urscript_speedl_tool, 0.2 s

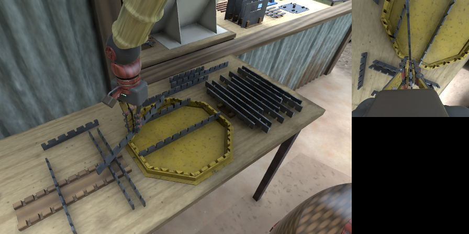R -114 549 522, 1 100 1, 88 0 -47, 6. Base. Camera 662, 2 69 72, 100 -3 0

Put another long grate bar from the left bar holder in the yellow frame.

speedl(in_tool([0.179, 0.063, 0.006, -0.01, -0.02, 0.74]), a=5)
rq_move(255)
set_base([0.000, 0.000, 0.00])
